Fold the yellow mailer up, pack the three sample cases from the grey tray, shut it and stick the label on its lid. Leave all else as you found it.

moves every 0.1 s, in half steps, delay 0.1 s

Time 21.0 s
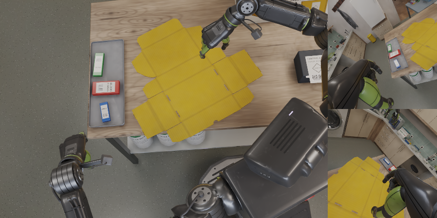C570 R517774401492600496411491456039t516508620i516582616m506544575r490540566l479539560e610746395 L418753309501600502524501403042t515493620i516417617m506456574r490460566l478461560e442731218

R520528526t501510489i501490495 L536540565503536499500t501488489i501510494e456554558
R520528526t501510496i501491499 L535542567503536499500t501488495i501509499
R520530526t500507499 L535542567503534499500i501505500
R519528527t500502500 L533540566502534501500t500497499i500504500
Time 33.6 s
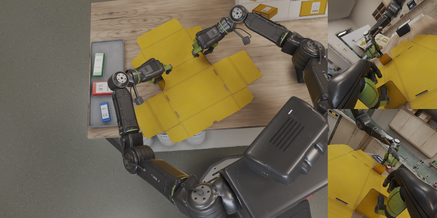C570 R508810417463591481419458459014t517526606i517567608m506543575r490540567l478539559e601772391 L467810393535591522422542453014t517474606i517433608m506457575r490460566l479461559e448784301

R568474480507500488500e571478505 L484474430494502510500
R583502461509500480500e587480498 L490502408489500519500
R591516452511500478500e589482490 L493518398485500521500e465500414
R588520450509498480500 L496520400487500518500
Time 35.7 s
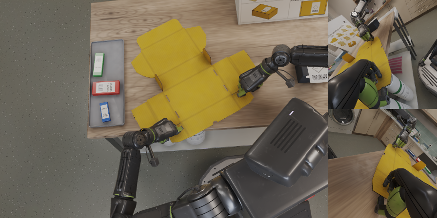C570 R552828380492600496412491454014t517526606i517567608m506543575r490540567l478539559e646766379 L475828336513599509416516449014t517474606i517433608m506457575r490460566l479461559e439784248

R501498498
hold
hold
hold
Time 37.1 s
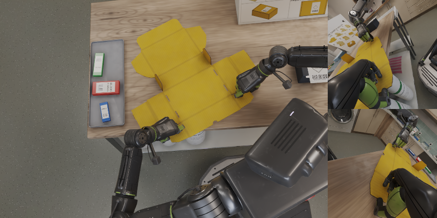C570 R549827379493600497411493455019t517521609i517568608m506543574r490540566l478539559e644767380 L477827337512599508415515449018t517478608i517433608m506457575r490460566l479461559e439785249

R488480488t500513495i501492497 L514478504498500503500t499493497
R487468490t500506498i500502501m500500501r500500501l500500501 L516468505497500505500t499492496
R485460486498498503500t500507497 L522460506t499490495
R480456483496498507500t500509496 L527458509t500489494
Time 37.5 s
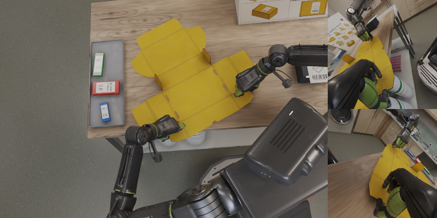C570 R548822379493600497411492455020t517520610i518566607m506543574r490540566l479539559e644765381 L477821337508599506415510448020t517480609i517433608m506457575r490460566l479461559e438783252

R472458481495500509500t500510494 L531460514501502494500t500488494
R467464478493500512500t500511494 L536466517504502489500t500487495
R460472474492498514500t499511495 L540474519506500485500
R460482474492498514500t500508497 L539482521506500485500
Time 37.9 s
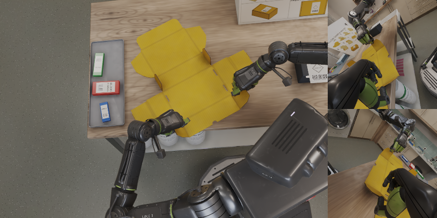C570 R542813375485599493412484455013t517528603i518567608m506543574r490540566l478539560e642765382 L484813340514599509416517449009t516469601i517433608m506457575r490460566l479461559e438784256

R460486477492500514500t500505499 L539486521508500486500t501498502
R460490477492500514500t501501501 L541490522508500486500t501501503
R461496475492500514500t501499502 L542496520508500486500t501504503
R461502475492500514500t501497503e481518505 L542502520508500486500t500505503
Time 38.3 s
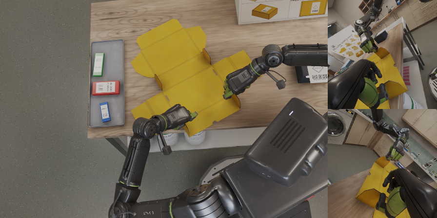C570 R533811370476596487414472456008t517532602i518567608m506543574r490540566l478539560e638769383 L493811345524596515418528450007t518467603i517433608m506457575r490460566l479461559e440789259

R463510476494500515500t500496504e480520502 L541510517508500486500t500506503
R465516477494500515500t500495505 L541518517508500486500t500506503
R468524479494500510500t500496504 L536526517508500491500
R472528481t500497502 L530530516t500503502
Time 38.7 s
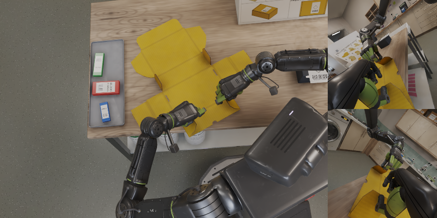C570 R525814365467593482418462458013t517528607i518567608m506543574r490540566l478539560e633774383 L501814350533592520421538452014t517473607i517433608m506457575r490460566l479461559e445795261

R479534485501500503500t500498501 L522532511501500498500t500502501
R487534490t500498500 L515534506
R496532495 L507534500
R501526498 L502528497
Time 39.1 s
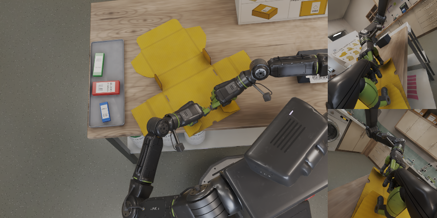C570 R521822363466592482418461458015t517526607i518567608m506543574r490540566l478539560e630779382 L505822352534592520421539452015t517475607i517433608m506457575r490460566l479461559e448799262

R503516499 L499516497
hold
Rt500499500 Lt500501500
Rt500499500 Lt500501500
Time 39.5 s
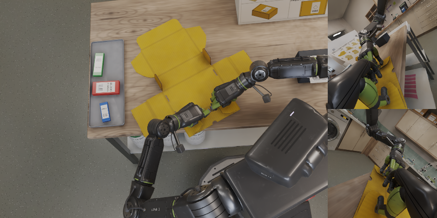C570 R521823364466592483418462458014t517527607i518567608m506543574r490540566l478539560e630779382 L504823352533592520421539452014t517474607i517433608m506457575r490460566l479461559e448799262

R501504498
Lt500501500
hold
hold
Rt500498500
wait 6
Rt500498501
hold
hold
R498484496t499488503i498508500 L504484500t499511503i499492500
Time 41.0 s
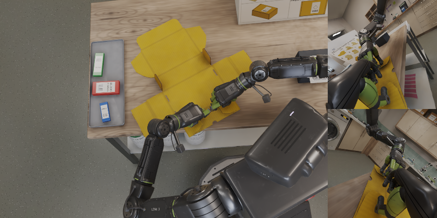C570 R521823363466592483418462458014t517526606i518567608m506543574r490540566l478539560e630779382 L504823352533592520421538452014t517474606i517433608m506457575r490460566l479461559e448799262

R495466497t499486502 L506464501t498513503
R502454501t499488501i499508500 L498452499t498512502i499492500
R512454503t499495498i499507499e514474508 L492454490t499505498i499493499
R527462509500500500500t500501498e527472502 L478462482502502501500t500500497i500495499
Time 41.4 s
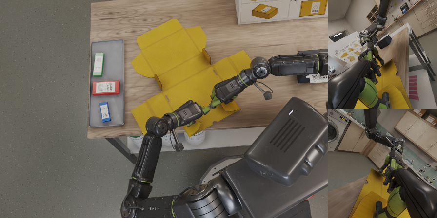C570 R522815364465592482418461458032t516512608i516576608m506543574r490540566l478539560e632776383 L503815351534592520422539452031t515487609i516425608m506457575r490460566l479461559e446797263

R536470517499500502500t500505499i500501500 L467470478501500498500t501496498i500499500
R541482522498500503500t500505499i500499500 L460482477502500497500t500496499i500501501
R544486524i500498500 L458486477502500497500
R545472527 L453470477t500498500i500501500
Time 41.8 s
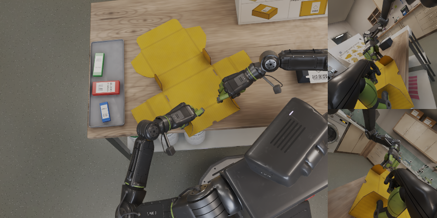C570 R531811369463591482419459458027t516518607i516576607m506543574r490540566l478539560e640772380 L495811347536591522422542453027t516483607i516424608m506457575r490460566l479461559e443792256

R542456534501500498500 L448456481499500502500
R542476558504500489500 L430476493494500510500
R544506579509500480500 L409504504489500519500
R543518588512500477500 L401518511485500521500
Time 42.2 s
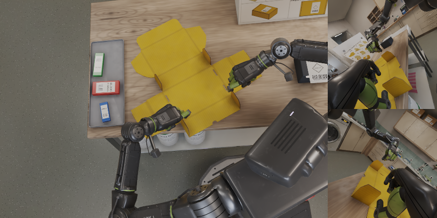C570 R541807381470594485416467457026t516518607i516575607m506543574r490540566l478539560e645767380 L479807345529594518420534451026t516482607i516424608m506457575r490460566l479461559e438785255

R545522589512500477500e490482513 L401522511485500521500
R539534583509500480500 L408532510488500521500
R534544580510500483500 L414544512489500519500
R530552578510500483500 L416552516491500515500
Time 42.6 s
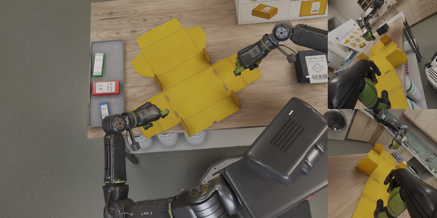C570 R550815401485599492412483455026t516518607i516575607m506543574r490540566l478539560e641766382 L457815347515599508416517449026t516482607i516424608m506457575r490460566l479461559e436783261

R528554575509500485500 L423554517494500515500
R517548550 L448546509496500511500
R508536521503500495500 L477536503
R505524503 L496524500
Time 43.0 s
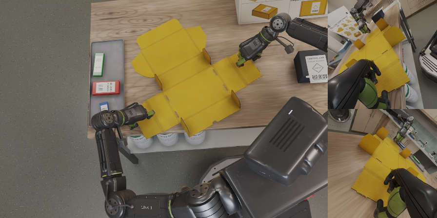C570 R554825413492600496411491455026t516518607i516575607m506543574r490540566l478539560e636769384 L445825350508600505415509448026t516482607i516424608m506457575r490460566l479461559e437784266

R504518498 L502516497
L502508497499500502500
hold
L500500500
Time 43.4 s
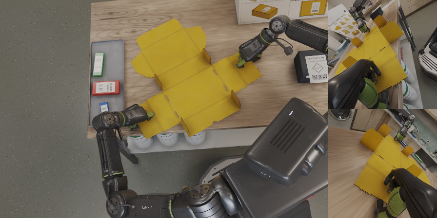C570 R554828413493600496411492455026t516518606i516575607m506543574r490540566l478539560e636770384 L445828350507600504415509448026t516482607i516424608m506457575r490460566l479461559e438785267

hold
hold
L501502498
Rt501500500 L501504498
R501498498 L501498498
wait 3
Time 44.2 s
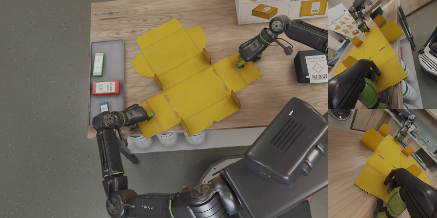C570 R554828413493600496411492455026t517518606i516575607m506543574r490540566l478539560e635770384 L445828350507600504415508448026t516481607i516424608m506457575r490460566l479461559e438785267

L501498498
hold
Rt499500500
R501502498
R501506498 Lt501500500
R501498498
hold
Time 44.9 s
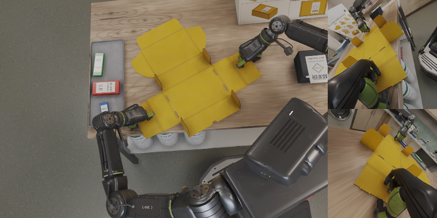C570 R554828413493600496411492455026t516519606i516575607m506543574r490540566l478539560e636770384 L445828350507600504415508448026t517481607i516424608m506457575r490460566l479461559e438785267

Lt499500500
hold
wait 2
R495498497 L504498500
R490498494 L507498504
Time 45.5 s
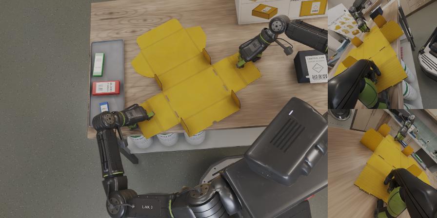C570 R554828413493600496411492455026t516519606i516575607m506543574r490540566l478539560e635770384 L445828350507600504415508448026t516481607i516424608m506457575r490460566l479461559e438785267

R487500490t501500500 L509500505
R487500490 L509500505
R486500489499500502500 L510500506
R486500489 L512500507501502498500t500499499
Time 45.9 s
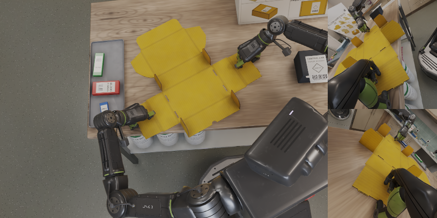C570 R553827412493600497411493455028t516516607i516575607m506543574r490540566l478539560e635770384 L446828351507600504415508448028t516483607i516424608m506457575r490460566l479461559e438785268

R487498487t500503499 L513496505t500498499
R487492487t500505499 L513492505t499497499
R488482488t500506498 L511482504t500495498
R487474490t499507497 L512472503t499494497
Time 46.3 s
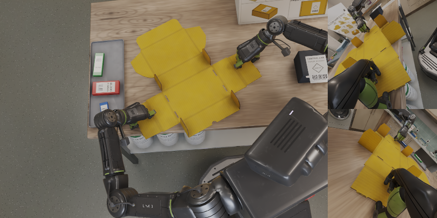C570 R552826412493600497411493455030t517514609i516575607m506543574r490540566l478539560e635770384 L447827351507600504415508448030t517486608i516424608m506457575r490460566l479461559e438785268

R487468490t499508496 L514468504t499493496
R487466487t499509496 L518466506t499492496
R483462485t500509495 L521464508t498492496
R479462485t500509495 L523464512t498492496
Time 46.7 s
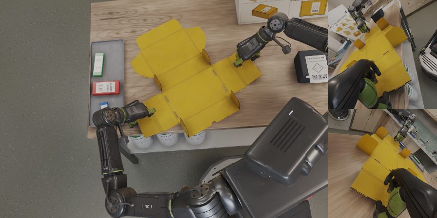C570 R551820411493600497411493456028t517516608i516575607m506543574r490540566l478539560e635767385 L447820352507600504415508448029t517484608i516424608m506457575r490460566l479461559e436783268

R479464485 L523464512t498493496
R477466484 L523466512
R476466486t500502499 L525466513t499497498
R478462487t499496502 L523464512t500503502
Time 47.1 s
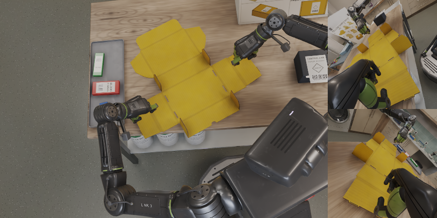C570 R547812409493600496411492455020t517524603i516575607m506543574r490540566l478539560e633765386 L451813354507600504415508449021t516477604i516424608m506457575r490460566l479461559e436782271

R480464483t499495503 L526464511t500505503
R479466485e488486509 L524466510
R487478490t500498501 L516478505
L506492501
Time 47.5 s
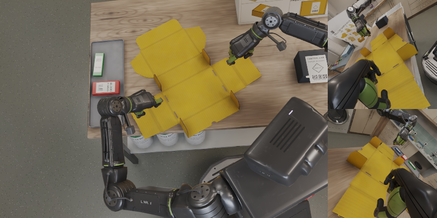C570 R542805406493600496411492455025t516520606i516575607m506543574r490540566l478539560e631763388 L456806357507600504414508449026t516481606i516424608m506457575r490460566l479461559e436780274

hold
hold
R521514508 L477514484
R541530517 L453530470
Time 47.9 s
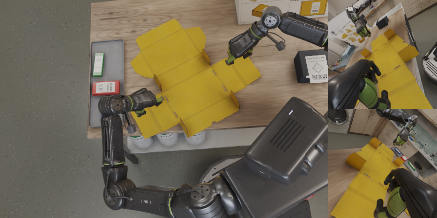C570 R542805406492600496411492455025t516519606i516575607m506543574r490540566l478539560e632763387 L456806357508600504414509449026t516481607i516424608m506457575r490460566l479461559e436781273

R546538520 L448538467
R539542516 L457542475
R531552514 L467550481
R523556509 L480556486
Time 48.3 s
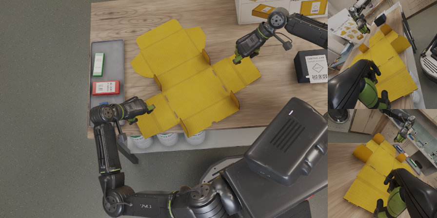C570 R551815410492600496411491455025t516519606i516575607m506543574r490540566l478539560e636766385 L446815351508600504415509449026t516481607i516424608m506457575r490460566l479461559e436782268

R512548503 L489548491
R506538501 L496538495
R501526498 L501526498
R499518497 L504518500
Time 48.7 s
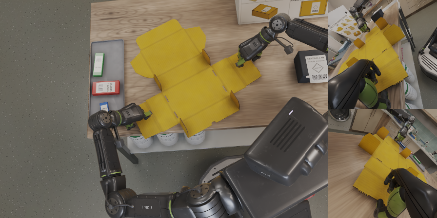C570 R553825412493600496411492455025t516519606i516575607m506543574r490540566l478539560e636770384 L443826349508600504415509449026t516481607i516424608m506457575r490460566l479461559e437785267

R496512495 L506512501
R492506493e492498505 L510506503
R489502491 L511502504
R489500491 L513500505
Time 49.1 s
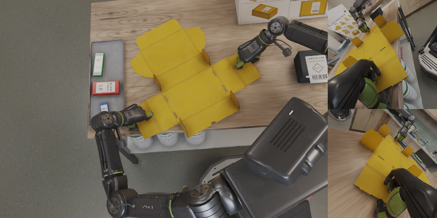C570 R552827411493600496411492455026t516518606i516575607m506543574r490540566l478539560e635770384 L445828350508600504415509449026t516482607i516425607m506457575r490460566l479461559e438786267

R487500490i500501501 L513500505t501500500
R487500490t500501500 L513500505t501498499
R489494491 L513496505
R489488491t500503499 L514490504501502498500
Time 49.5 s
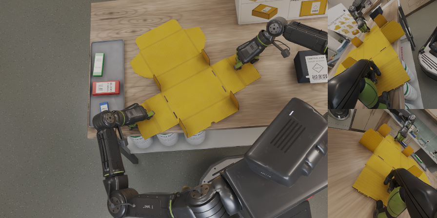C570 R551827411493600497411492455029t516516607i516575608m506543574r490540566l478539560e635770384 L445828351507600504415508448029t516484607i516425608m506457575r490460566l479461559e438786268

R489480491t500505499 L514480504t500495498
R490472489t499506498 L514470504
R490468489t499507497 L514468504t500494497
R487468490 L516468505t500493497
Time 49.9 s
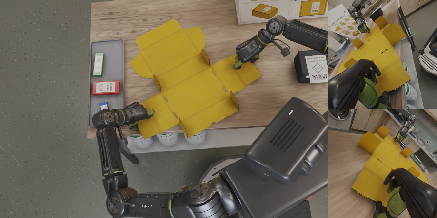C570 R551823410493600497411492455030t516515608i516575608m506543574r490540566l478539560e635768384 L446824351507600504414508449029t517484608i516425608m506457575r490460566l479461559e437784268

R485466491t501508496 L518466508t500494497
R481464489 L520464509e494488510
R482462487 L520462509t500496498
R482462487 L518462508
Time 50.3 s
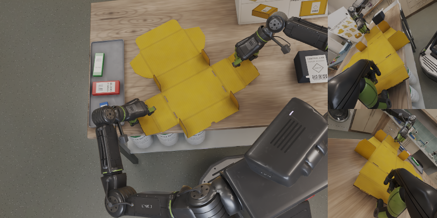C570 R548816409493600496411492455023t516521605i516575608m506543574r490540566l478539560e634766386 L449816352507600504414508449024t517480605i516425608m506457575r490460566l479461559e436782269

R479464488 L523464509t500499499
R476464486t500501500 L526464511t499500500
R475464483t500500501 L530464513t500501501
R473466482t500499501 L531466514
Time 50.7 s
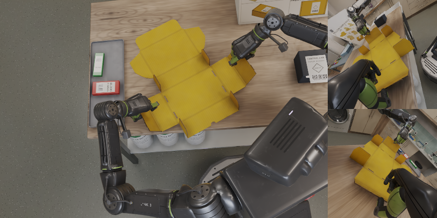C570 R544808406493600496411492455023t517522605i516575608m506543574r490540566l478539560e632764387 L453809355507600504414508449023t517479605i516425608m506457575r490460566l479461559e436781272

R469470482e482488510 L533470515t500501501
R467476481t500499500 L535476516t499501500
R466480480t499499500 L536482517
R468486479 L535484519t499500500
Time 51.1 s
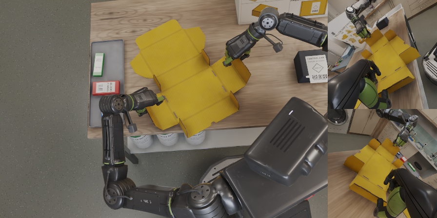C570 R537803403493600496411492455025t517520606i516575608m506543574r490540566l478539560e628763389 L460803358507600504414509450025t517481606i516425608m506457575r490460566l479461559e436780277

R479492485t499499500 L523490512
R494496494
hold
Rt501500500
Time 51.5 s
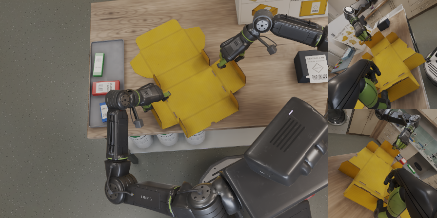C570 R533802401493600496411492455026t516518606i516575608m506543574r490540566l478539560e626763390 L463802360507600504414509450026t516481606i516425608m506457575r490460566l479461559e437781279

hold
R513504505 L489504491
R533512515 L469512482
R545518522t500501500 L457516475
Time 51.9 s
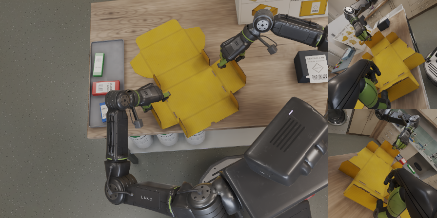C570 R535802402493600496411492455026t517518606i516575608m506543574r490540566l478539560e628763389 L461803359507600504414509449026t516481606i516425608m506457575r490460566l479461559e436780277

R547520523 L456518472
R542524520 L461526475
R536534517 L464536479t500501500
R536538517 L466536480
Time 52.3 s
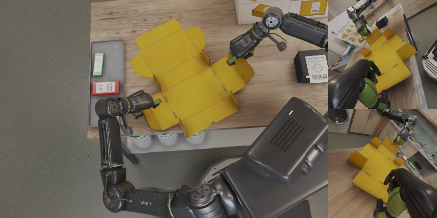C570 R545808407492600496411491455026t517519606i516575608m506543574r490540566l478539560e634765386 L452808354508600505414509449026t516481606i516425608m506457575r490460566l479461559e436781271

R537534520 L464534479
R534502518 L467502481
R523458512e514476499 L479458485
R514448504 L489448491
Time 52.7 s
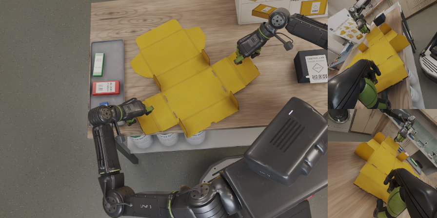C570 R552811411492600496411491455026t517519606i516575608m506543574r490540566l478539560e637763385 L445812350508600505414509449026t516482606i516425608m506457575r490460566l479461559e435779268

Rt499500500
R501494498 L501494498
hold
hold
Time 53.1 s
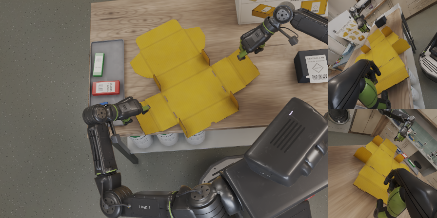C570 R553806411492600496411492455025t516519606i516575608m506543574r490540566l478539560e638762385 L444807350507600505414509449026t516482606i516425608m506457575r490460566l479461559e434778268

Lt501500502i500499503
Lt503505509i498492511
Lt501514516i498481516
Lt498524514i499475511
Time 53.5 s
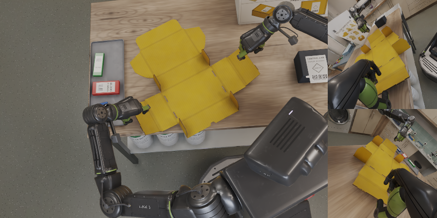C570 R553806411493600496411492455025t516519606i516575608m506543574r490540566l478539560e638762385 L444807350507600505414509450033t518485613i515418616m506457575r490460566l479461559e434778268

Lt498523507i501481504
Lt500514501i501491500
Lt499506499
Lt499503499
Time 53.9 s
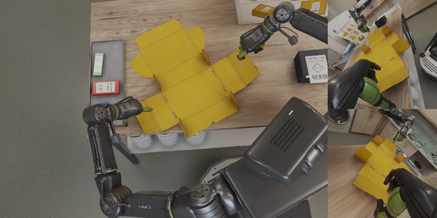C570 R553806411493600496411492455025t516519606i516575608m506543574r490540566l478539560e638762385 L444807350507600504414509449070t516510624i515395624m506457575r490460566l479461559e434778268

hold
Rt500499502i499501503
Rt501494510i498508511
Rt502484516i498519516
Rt501476514i500525511
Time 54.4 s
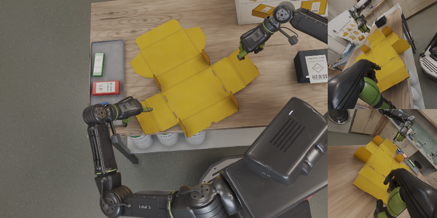C570 R553806411493600496411492455033t517515613i515582617m506543574r490540566l478539560e638762385 L444807350507600504414509449072t515513623i515395624m506457575r490460566l479461559e434778268

Rt500478507i501519504
Rt499486501i501509500
Rt498493499
hold
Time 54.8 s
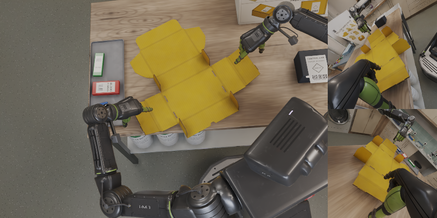C570 R553806411493600496411492455070t517489624i515606624m506543574r490540566l478539560e638762385 L444807350507600505414509449072t515513623i515395624m506457575r490460566l479461559e434778268

hold
R495496481t499506501i500495501 L522492513499500502500t500490502i500509502
R489494463t500509501 L545484529498500503500t500489503i501505502m500500499
R488494458499502502500t500508501i500495500 L556480535498502503500t500492501i500502501
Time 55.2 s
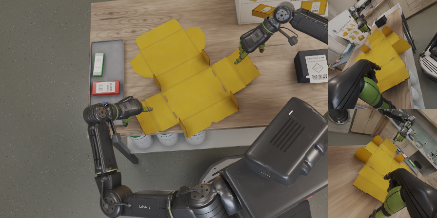C570 R552806409493600496411492455065t515491624i515599626m506543574r490540566l478539560e638762385 L447806352507600504414508449064t515507624i515400625m506457575r490460566l479461559e435779271

R489494459t500506500i500500499 L555482533498502503500t500497501i500504501
R488492458499500502500t500506500 L555480533499502506500t500490501i500514502m500500498r500500498l500500498
R487492455t500506500i500504498 L554482534499502506500t500500499i500503499m500500501r500500501l500500501
R486492457499500502500t500506500i500504498 L552482533498502503500t500496500i500502500m500500499r500500499l500499500e509494547
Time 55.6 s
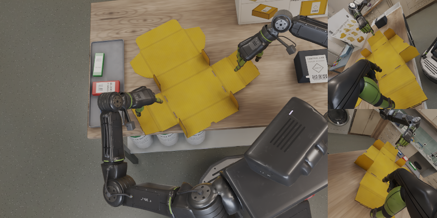C570 R549805400492600495411491456052t515501624i515593627m506543574r490540566l478539560e640762384 L459802360503600502413503451050t515498626i515409627m506457573r490460565l479461558e437779281

R488492458t500506500i500504498 L552482533498502503500t500505499i500494499m500500501r500500501l500500501
R488492458499500502500t500505500i500509498 L552484533500502504500
R488494458t500505500 L552488533i500498499
R488494458501500503500t500505500 L552496538500502500500
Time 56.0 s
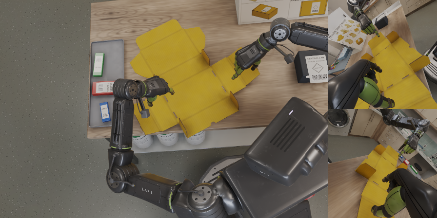C570 R546804391491599495411490456048t515507624i515597626m506543574r490540566l478539560e641762383 L470799367500600500412500452056t515501625i515404626m506457574r490460566l479461559e440778291

R486492457t500504500 L549504539
R486492457499500502500t500504500 L548508540
R487492455 L547510539
R487494455499500502500t500503500 L548508540
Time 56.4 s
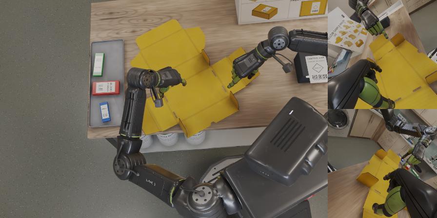C570 R543803382490599495411489456045t515512624i515601625m506543574r490540566l478539560e641762383 L481800377500600500412500453057t515502625i515404625m506457574r490460566l479461559e445779301

R486492457t500503500e495496504 L546512536502500501500
R486492457499500502500 L529530522
R486492457 L510548506
R484492456499500502500t500497500 L501560498
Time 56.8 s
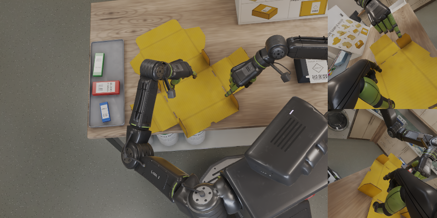C570 R540802373489599494411487456042t516515624i515601625m506543574r490540566l478539560e639762384 L489806383500600500412500453057t515502625i515404625m506457574r490460566l479461559e450782306

R485494459t500503500i500495502m500500499r500500499l501500499 L499558497
R492506474t500502500i500497500m500501500r499500500l501500500 L500542496
R499518490i500497500 L500522496
R501524498t500501500i500497499m500500501 L499514497
